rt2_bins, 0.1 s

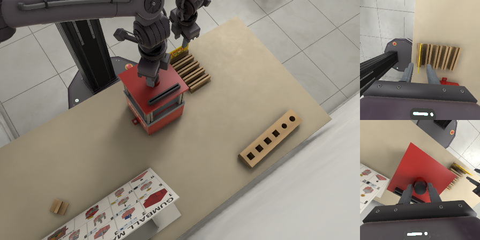R 434 3 1060, 0 0 -100, -56 83 0, 40. L 319 218 932, -8 0 -100, 100 -5 -8, 34. Base. Camera 767 -237 1783, -23 27 -93, 64 77 7

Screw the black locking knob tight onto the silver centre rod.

0 128 128 128 128 128 147 162 128 128 128 128 128 128 175 128 128 128
